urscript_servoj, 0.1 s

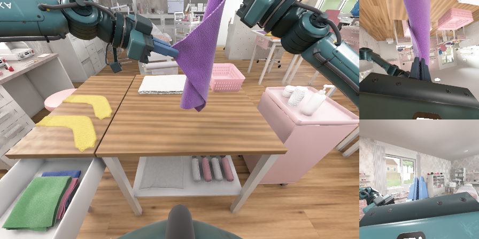R joints 77 47 -53 100 -30 4 -73, 571 -110 1319, 53 72 45, 74 -65 16, 3. L joints 128 40 -117 98 -26 24 118, 537 20 1171, 38 -83 -40, 90 25 34, 3. Torso joints 344. Base. Head 0 40. Camera 114 0 1281, 77 0 -64, 0 -100 0
servoj([1.3519, 0.8166, -0.9208, 1.7377, -0.5245, 0.0783, -1.2734]) # right
rq_move(249) # right
servoj([2.2362, 0.6908, -2.0433, 1.7090, -0.4542, 0.4191, 2.0676]) # left
rq_move(248) # left
set_torso([0.344])
set_base([0.000, 0.000, 0.0000])
set_head([0.0015, 0.6995])

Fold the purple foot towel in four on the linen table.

servoj([1.3148, 0.8195, -0.8519, 1.6876, -0.5510, 0.2779, -1.3321]) # right
rq_move(254) # right
servoj([2.3134, 0.6861, -2.1015, 1.7233, -0.4885, 0.4584, 2.0941]) # left
rq_move(255) # left
set_base([0.000, 0.000, -0.0001])
